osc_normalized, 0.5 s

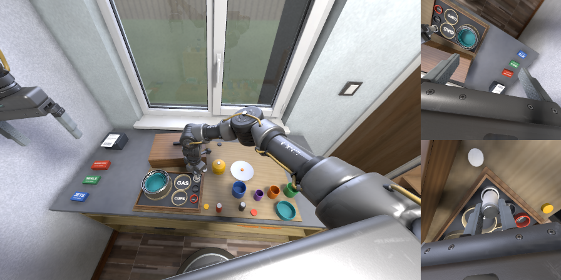R 537 -29 95, 0 0 -100, -80 -61 0, 28. L 470 330 521, 0 0 -100, 0 100 0, 110. Base. Camera 129 -18 777, 68 -15 -72, -22 -98 0

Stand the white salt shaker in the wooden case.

[0.004, 0.007, -0.149, 0.000, 0.000, 0.000, 0.99, 0.000, 0.000, 0.000, 0.000, 0.000, 0.000, -1.00, 0.000, 0.000, 0.000]
